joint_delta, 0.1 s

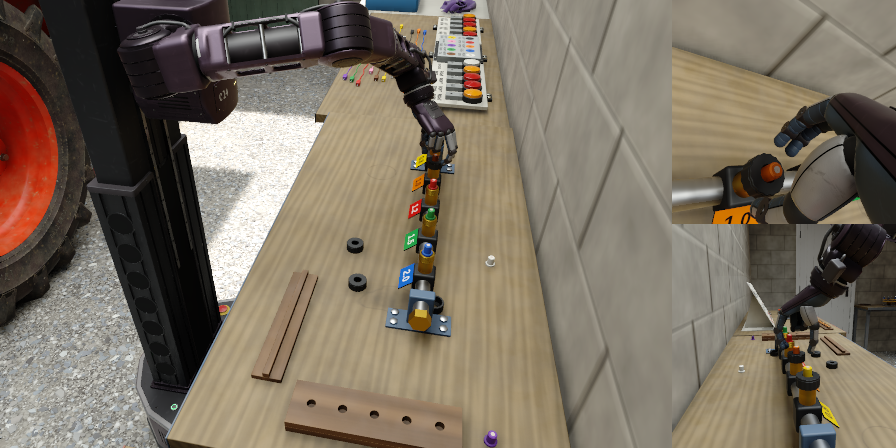R joints 101 -8 -122 74 78 -81 123, 547 73 967, 0 -1 -100, 78 -63 0, 45, tips 12 10 104, 20 68 105, 6 68 105, -8 33 54, -18 32 49. Torso joints 701. Base. Camera 512 -911 1495, -15 79 -60, 98 19 0

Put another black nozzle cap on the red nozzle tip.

R527566529605452521458501t500500500i500500500m500500500r500501501l500500500 T501 B500500500
